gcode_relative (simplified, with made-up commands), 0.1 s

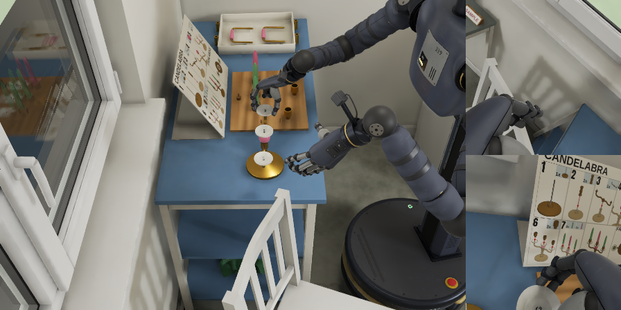R 560 -197 162, 19 22 -96, 73 -68 -1, 51, tips 15 12 124, 24 79 125, 6 79 125, -10 42 59, -22 40 53. L 551 218 394, 25 -80 -55, -75 -52 42, 96, tips 15 12 123, 21 -106 124, 4 -106 125, -13 -107 122, -28 -104 102. Base. Camera 843 1122 1332, -9 -69 -72, -98 18 -6

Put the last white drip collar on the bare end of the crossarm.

T1 G91 G1 X0.1 Y0.0 Z-2.2 A0.0 B0.0 C0.0 S36.5
